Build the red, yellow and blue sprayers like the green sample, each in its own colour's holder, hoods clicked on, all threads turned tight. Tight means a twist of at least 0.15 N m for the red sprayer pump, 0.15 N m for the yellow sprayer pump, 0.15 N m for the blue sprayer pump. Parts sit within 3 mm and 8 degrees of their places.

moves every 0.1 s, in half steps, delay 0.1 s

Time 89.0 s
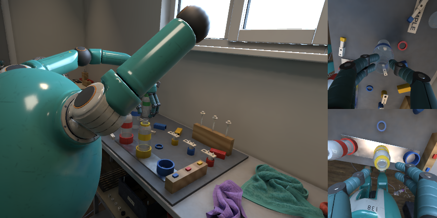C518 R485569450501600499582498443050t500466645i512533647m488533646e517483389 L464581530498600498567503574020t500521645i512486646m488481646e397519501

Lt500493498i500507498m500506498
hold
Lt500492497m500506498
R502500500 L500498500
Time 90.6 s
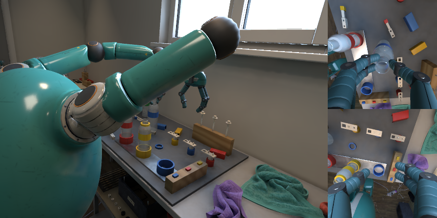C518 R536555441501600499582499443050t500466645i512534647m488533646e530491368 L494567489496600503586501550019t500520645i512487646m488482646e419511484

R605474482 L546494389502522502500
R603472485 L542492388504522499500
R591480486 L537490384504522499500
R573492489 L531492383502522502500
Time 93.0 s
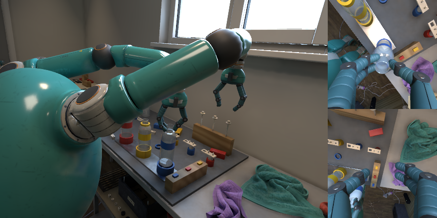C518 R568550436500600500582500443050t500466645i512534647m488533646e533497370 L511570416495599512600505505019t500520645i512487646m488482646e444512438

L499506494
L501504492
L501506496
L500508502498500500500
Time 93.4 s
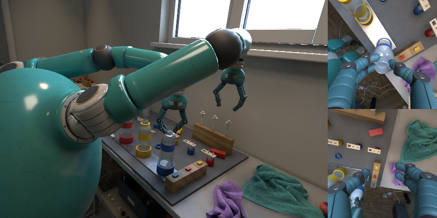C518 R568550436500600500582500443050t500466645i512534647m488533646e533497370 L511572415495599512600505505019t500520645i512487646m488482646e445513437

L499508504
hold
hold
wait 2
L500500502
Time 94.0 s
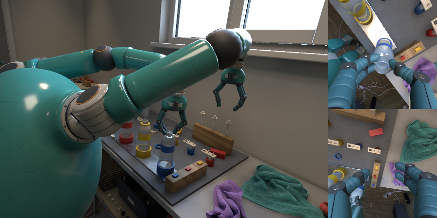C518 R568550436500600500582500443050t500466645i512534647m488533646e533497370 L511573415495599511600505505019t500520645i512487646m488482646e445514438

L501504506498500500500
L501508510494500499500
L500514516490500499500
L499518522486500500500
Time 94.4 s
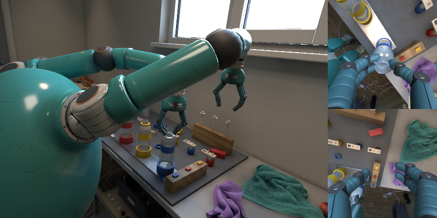C518 R568550436500600500582500443050t500466645i512534647m488533646e533497370 L511574416495600508600504505019t500520645i512487646m488482646e445514440

L499522522488500500500
L498520516492500499500
L499514508
L500508502498500500500t500495499i500505499m500505499
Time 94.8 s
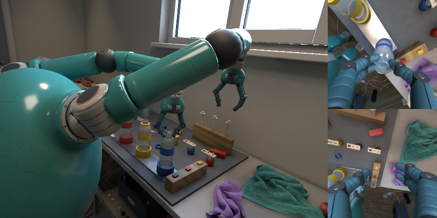C518 R568550436500600500582500443050t500466645i512534647m488533646e533497370 L510579420496600500600504505019t500520645i512487646m488482646e444517448

L500504500t500498500i500502500m500502500
Lt500501500i500499500m500499500
Lt500502500i500498500m500498500
Lt500503500i500496500m500496500
Lt500504500i500496500m500496500
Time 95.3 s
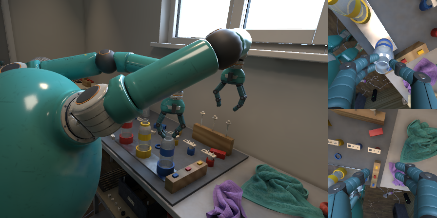C518 R568550436500600500582500443050t500466645i512534647m488533646e533497370 L510579421495600500600505505022t500522645i512486647m488481646e444518449

Lt500504500i500490500m500495500
Lt500502500
hold
hold
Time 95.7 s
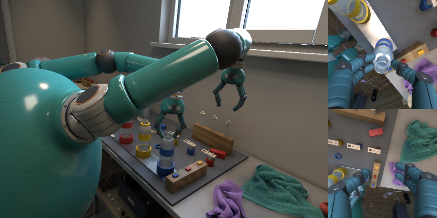C518 R568550436500600500582500443050t500466645i512534647m488533646e533497370 L510579421495600500600505505033t500526645i512477647m488476646e444518449

R498502502
R489510507500498500500
R474522514500494500500 L500496500
R453540526500488498500e497494504 L500484500
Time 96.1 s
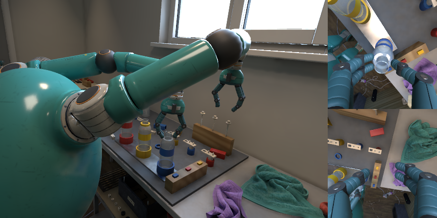C518 R566551437500600500583500444050t500466645i512534647m488533646e533497370 L510579420495600500600505505034t500526645i512475647m488475646e444518449

R434556537500484498500e498498512 L498468502
R421564544500482500500e501506522 L487454510
R417570545500482500500e498504529 L474448519
R415570547500480500500 L449454539
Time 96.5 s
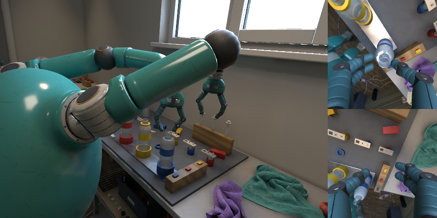C518 R551564445501600499589499455050t500466645i512534647m488533646e533498373 L509572422495600500600505505034t500526645i512475647m488475646e442514450

R417568547500480500500 L427464556500500498500
R417570547500482500500 L414472568e426456598
R417568547500482500500 L410476570
R417568545500480500500 L408476568500500500500
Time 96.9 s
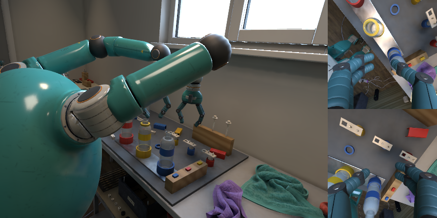C518 R533579456502600499595498468050t500466645i512534647m488533646e532499383 L493564435497600500600503505034t500526645i512475647m488475646e430504467

R417570545500480500500e480518567 L408476568
R417570545500482500500e475520570 L408476570500500500500
R419568545500482500500e471524570 L408476570
R429564541502482502500 L410474570500500500500
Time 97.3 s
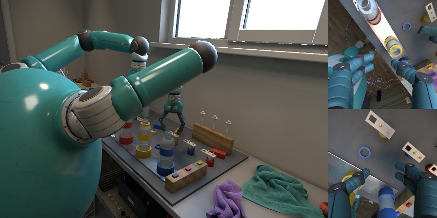C518 R514595466502600499598497483050t500466645i512534647m488533646e527504398 L472558450498600500600502505034t500526645i512475647m488475646e410499485

R442560534500486502500 L410478570
R462544521500492500500 L410476570500500500500
R483526510 L410476568
R494512503502498500500 L408476568e392502520
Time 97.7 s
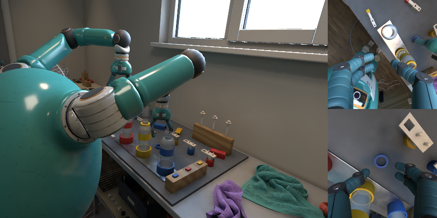C518 R503606472502600499600498492050t500466645i512534647m488533646e522510411 L452553466500600500600500505034t500526645i512475647m488475646e387499495

L412478566500500500500e394502510
L423484558
L436492551
L460504533
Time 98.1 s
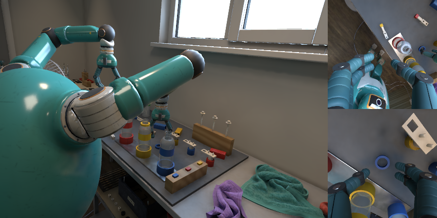C518 R503607472502600500600498492050t500466645i512534647m488533646e522511411 L434549480500600500600500505034t500526645i512475647m488475646e364500498

L482508514
L496506502
L500502500
hold
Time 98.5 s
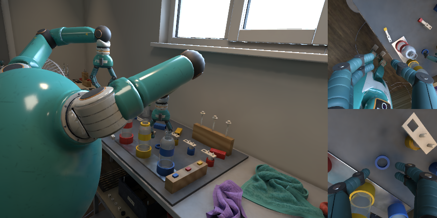C518 R503607472502600500600498492050t500466645i512534647m488533646e522511411 L430550483500600500600500505034t500526645i512475647m488475646e357502499

R500500500
Rt500503500i500497500m500497500
R502506500t500504500
R502514500t500502500
R500530500t500505499i500496499m500497499
R500542500500500502500t500499500i500499500m500499500
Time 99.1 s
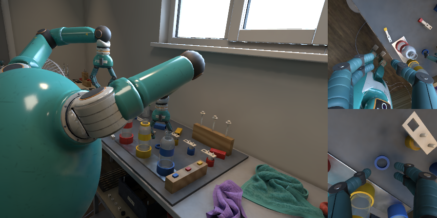C518 R503608472502600500600498492045t500468645i512531647m488531646e522512412 L430550483500600500600500505034t500526645i512475647m488475646e357502499

R500544500t500499500
R500540500m500501501
R500528500i500501500
R500516500t500504500i500496500m500496500
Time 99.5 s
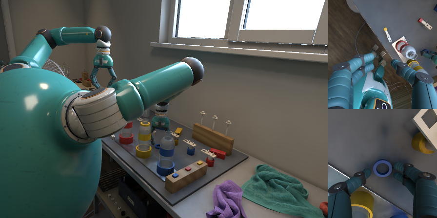C518 R503617472501600499600499492045t500468645i512530646m488530646e522517414 L430550483500600500600500505034t500526645i512475647m488475646e357502499

Ri500495500m500495500
Rt500504500m500495500
Rt500505500i500495500m500495500
Ri500495500m500495500
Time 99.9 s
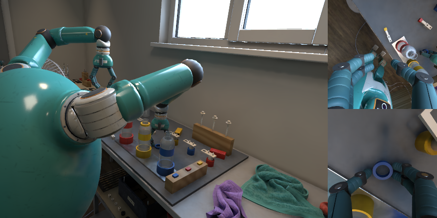C518 R503619472501600500600499492039t500470645i512526646m488527647e522519414 L430550483500600500600500505034t500526645i512475647m488475646e357502499

Ri500495500m500494500
Rt500501500i500499500m500495500
R504506499t500504499i500498499m500498499
Rt500509497i500495498m500495498
Rt500515496i500491497m500492497
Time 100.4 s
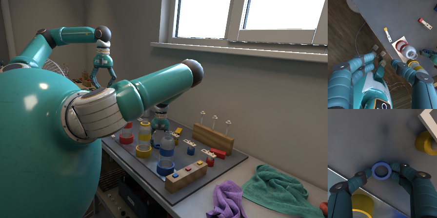C518 R503619472501600500600499493036t500470646i512523647m488523647e522519414 L430550483500600500600500505034t500526645i512475647m488475646e357502499

Rt500515496m500491497
hold
Rm500492498
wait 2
R504492499
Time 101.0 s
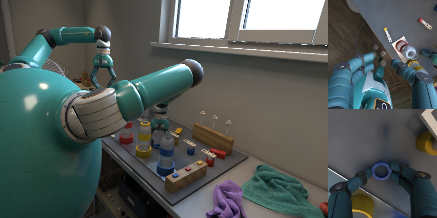C518 R503619472501600500600499492033t500471645i512522646m488522646e522519414 L430550483500600500600500505034t500526645i512475647m488475646e357502499

R504476499e496478497
R500444502
R498418500
R498400498
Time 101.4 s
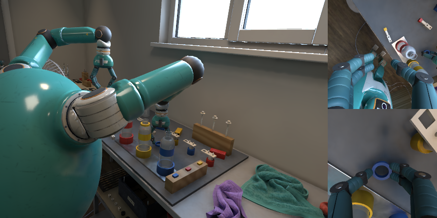C518 R503615472501600500600499492033t500472645i512522646m488522646e522515413 L430550483500600500600500505034t500526645i512475647m488475646e357502499

R500396498
R500398500e491450475
R498404502
R498428500
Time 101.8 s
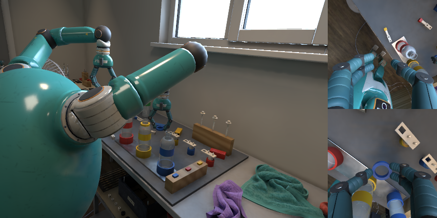C518 R503591472501600500600499492033t500472645i512522646m488522646e521503406 L430550483500600500600500505034t500526645i512475647m488475646e357502499

R500456500
R502480500
hold
hold
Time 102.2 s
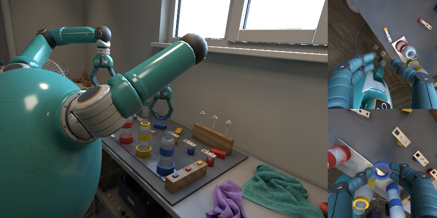C518 R503579472501600500600499492033t500472645i512522646m488522646e520499404 L430550483500600500600500505034t500526645i512475647m488475646e357502499

hold
B500500495
B500499482
B500499464
L502500500 B500498449
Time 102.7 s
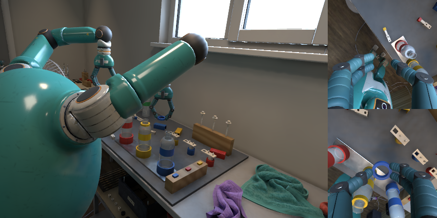C518 R505579470501600500599498490033t500472645i512522646m488522646e521499401 L432550482500600500600500503034t500526645i512475647m488475646e360502500

B499498442
B499498444
R498500500 B500499454
B500499470
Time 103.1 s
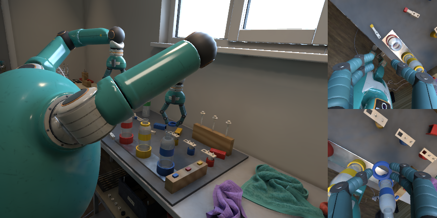C518 R518580453501600500596499474033t500472645i512522646m488522646e522499382 L448550477500600500599500486034t500526645i512475647m488475646e380502506

B500500488
hold
hold
hold
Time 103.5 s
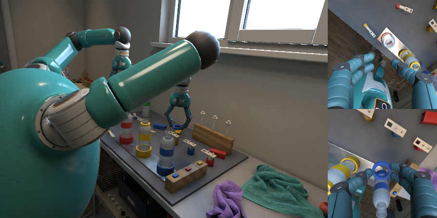C518 R521580447501600500595499468033t500472645i512522646m488522646e522499376 L453550475500600500598500481034t500526645i512475647m488475646e386502508

hold
R500498498 L502502502t500501500i500499500m500499500
R494492489502500500500 L504510514500496500500t500509500i500491500m500491500
R491482475506500497500 L510522529500490500500
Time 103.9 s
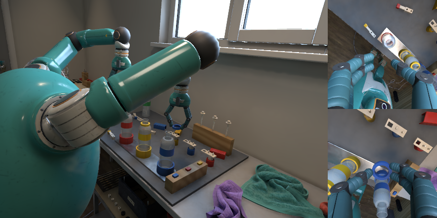C518 R521579447501600499595499469033t500472645i512522646m488522646e522499377 L453550475500600500598500481034t500526645i512475647m488475646e386502508

R484466454510500497500 L519540552500482500500m500493500
R475456435514500496500 L525554571500478500500
R472456421515500494500 L529564583500474500500
R469466415515500494500e496474390 L532568591500472500500
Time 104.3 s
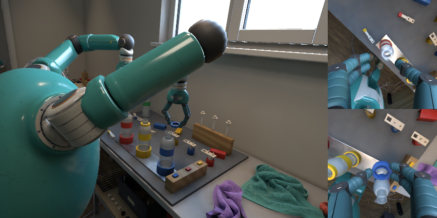C518 R517573438504600507595499469033t500472645i512522646m488522646e523493363 L457558486499600500600501493051t500535645i512467647m488467646e386507510

R472488423514500496500e495488400 L534570590500470500500
R476506437512500496500 L534570590502470500500
R485516460506500497500 L532572591500472500500
R494510483 L532566593502472500500
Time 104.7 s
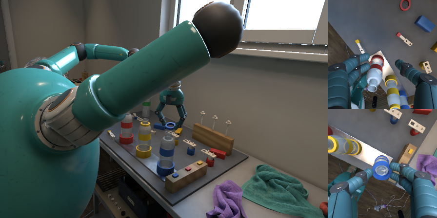C518 R511569421508598518595498468033t500472645i512522646m488522646e522490342 L464574506499600499599501515052t500535645i512466647m488467646e390515513

R498508496500500500500 L532570593502472500500e539534503
L534568590500472500500e546532498
L534568592502470500500e554542497
L534568588502470500500
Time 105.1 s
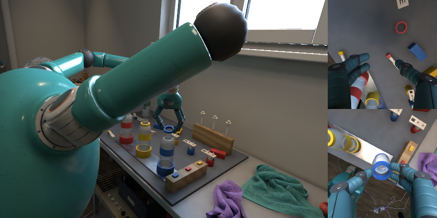C518 R510571419508598519595498468033t500472645i512522646m488522646e522491339 L471589526498600498593502536052t500535645i512466647m488467646e398523513

L530568579502474500500
L527558565502480498500
L518544542502488498500
L509528519502494500500
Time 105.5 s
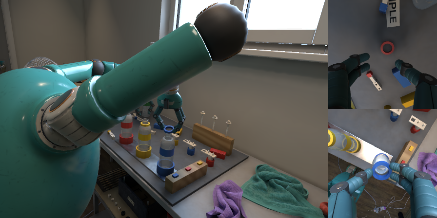C518 R510571419508598519595498468033t500472645i512522646m488522646e522491339 L477603544498600499584502554052t500535645i512466647m488467646e411535511

L505512505
hold
hold
hold
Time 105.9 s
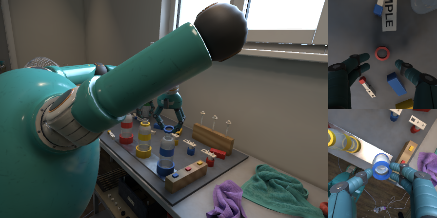C518 R510571419508598519595498468033t500472645i512522646m488522646e522491339 L478607546498600499583502556052t500535645i512466647m488467646e414538510

hold
R500504500500500502500
R498510500
R500510500
R500508500
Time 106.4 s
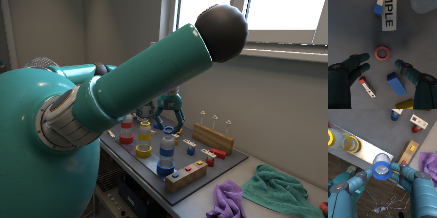C518 R510572419507598519595499468033t500472645i512522646m488522646e523492339 L478607546498600499583502556052t500535645i512466647m488467646e414538510

R501504504
R503502506498500500500
R503502508488500504500
R501504506479500507500
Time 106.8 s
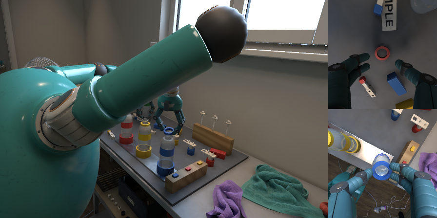C518 R510573420507598517595499468033t500472645i512522646m488522646e523492341 L478607546498600499583502556052t500535645i512466647m488467646e414538510

R501506506477500509500
R501510504479500507500
R500510502488500504500e498496529
R500510500
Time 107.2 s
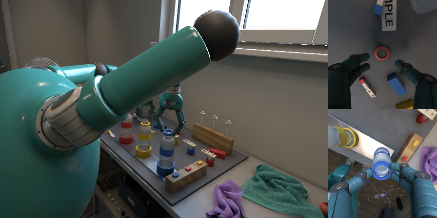C518 R510575421502600502595499469033t500472645i512522646m488522646e523492350 L478607546498600499583502556052t500535645i512466647m488467646e414538510

R500510498498500500500
R500512498
R500512500i500492498m500490497
R500512500
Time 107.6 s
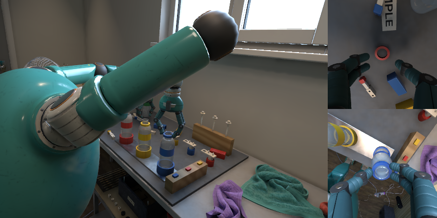C518 R510577420501600500595499469033t500472645i512522646m488522646e523492352 L478607546498600499583502556052t500535645i512466647m488467646e414538510

R500512500498500500500
R500508500
R500504500
hold
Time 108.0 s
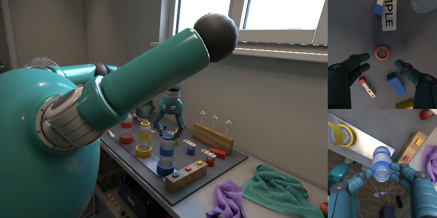C518 R510579420501600499595499469033t500472645i512522646m488522646e524493354 L478607546498600499583502556052t500535645i512466647m488467646e414538510

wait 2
Rt500506499i500496499m500495499 L498506500t500499500i500502500m500501500
Rt500499500i500499500m500499500 L498514502t500494499i500505499m500504499
Rt500499500i500502500m500502500 L498528502t500498500i500502500m500501500
R500496500t500498500i500503500m500503500 L498540502t500493499i500505499m500505499
